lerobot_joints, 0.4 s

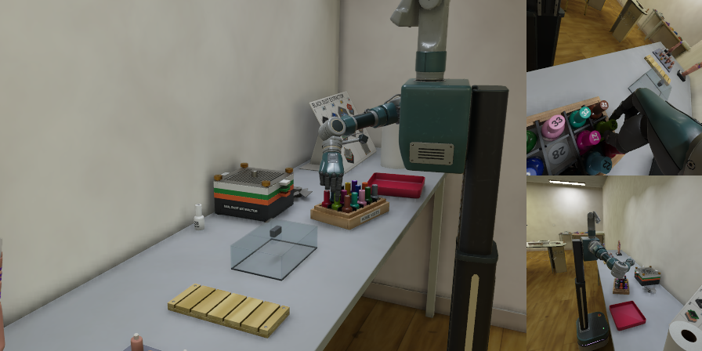R joints 44 74 -63 127 103 -63 -61, 318 -157 977, -1 0 -100, -23 97 0, 8, tips 15 28 124, 17 58 126, 7 45 63, -10 43 56, -22 41 51. Torso joints 789. Base. Camera -6 1419 1488, 33 -91 -27, -94 -34 -2
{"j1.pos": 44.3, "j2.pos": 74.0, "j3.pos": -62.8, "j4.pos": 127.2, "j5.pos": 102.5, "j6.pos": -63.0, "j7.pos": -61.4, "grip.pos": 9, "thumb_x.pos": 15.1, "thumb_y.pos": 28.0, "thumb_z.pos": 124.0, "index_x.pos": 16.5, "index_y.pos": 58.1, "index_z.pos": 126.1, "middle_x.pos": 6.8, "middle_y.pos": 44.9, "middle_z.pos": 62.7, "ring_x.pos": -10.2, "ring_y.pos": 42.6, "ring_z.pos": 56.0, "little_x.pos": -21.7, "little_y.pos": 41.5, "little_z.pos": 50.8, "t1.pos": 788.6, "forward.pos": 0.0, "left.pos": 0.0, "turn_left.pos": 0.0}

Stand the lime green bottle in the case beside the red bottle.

{"j1.pos": 44.6, "j2.pos": 74.2, "j3.pos": -62.6, "j4.pos": 127.3, "j5.pos": 102.9, "j6.pos": -63.3, "j7.pos": -61.4, "grip.pos": 15, "thumb_x.pos": 14.9, "thumb_y.pos": 23.3, "thumb_z.pos": 124.1, "index_x.pos": 16.7, "index_y.pos": 63.9, "index_z.pos": 126.2, "middle_x.pos": 6.8, "middle_y.pos": 44.4, "middle_z.pos": 63.3, "ring_x.pos": -10.3, "ring_y.pos": 42.9, "ring_z.pos": 55.9, "little_x.pos": -21.0, "little_y.pos": 41.0, "little_z.pos": 51.5, "t1.pos": 788.7, "forward.pos": 0.0, "left.pos": 0.0, "turn_left.pos": 0.0}
